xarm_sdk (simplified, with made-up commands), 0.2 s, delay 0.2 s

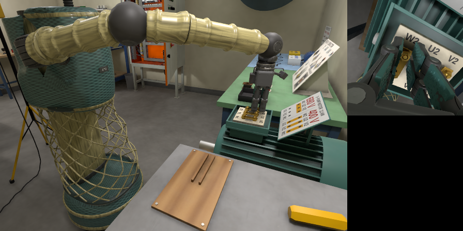R 944 69 90, 0 -1 -100, 16 -99 1, 17. Base. Camera 978 -737 420, -41 79 -44, 89 45 -3
arm.set_servo_cartesian([944.0, 69.2, 90.1, 179.6, 0.0, 9.3])
arm.set_gripper_position(129)
base.move(0.0, 0.0, 0.0)

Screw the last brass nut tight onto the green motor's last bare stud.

arm.set_servo_cartesian([944.3, 68.9, 89.5, 179.7, 0.0, 57.1])
